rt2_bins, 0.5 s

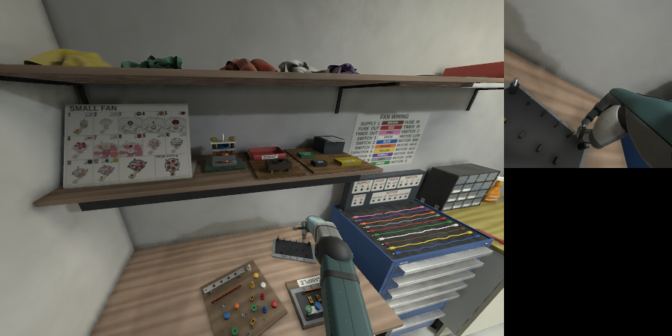R 809 -181 86, 1 0 -100, 97 -25 2, 1, tips 15 35 124, 16 58 125, 6 44 65. Base. Camera 34 168 872, 92 -4 -39, -4 -100 0

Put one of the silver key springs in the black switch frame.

0 129 127 121 128 128 127 255 128 128 128 128 128 128 128 128 128 128 128 128
